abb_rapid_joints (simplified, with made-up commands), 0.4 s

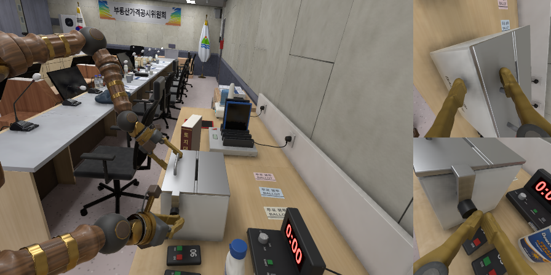R joints 65 -6 78 55 -144 -11 40, 545 223 145, 44 75 -50, 86 -50 0, 0. L joints 132 69 -1 114 -6 33 -147, 452 478 181, 72 13 -68, 67 12 73, 59. Torso joints 494. Camera 652 -217 607, -10 91 -41, 99 15 8
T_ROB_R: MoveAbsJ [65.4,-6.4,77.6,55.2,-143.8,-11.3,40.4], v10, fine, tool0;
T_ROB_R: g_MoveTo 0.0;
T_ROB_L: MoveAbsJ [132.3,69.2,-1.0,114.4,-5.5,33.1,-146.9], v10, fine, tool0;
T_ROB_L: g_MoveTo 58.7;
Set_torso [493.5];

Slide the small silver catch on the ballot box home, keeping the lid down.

T_ROB_R: MoveAbsJ [67.4,-14.0,71.4,46.2,-136.5,-8.0,40.6], v100, fine, tool0;
T_ROB_R: g_MoveTo 0.1;
T_ROB_L: MoveAbsJ [129.3,67.0,0.4,112.3,-3.7,30.3,-146.6], v30, fine, tool0;
T_ROB_L: g_MoveTo 55.7;
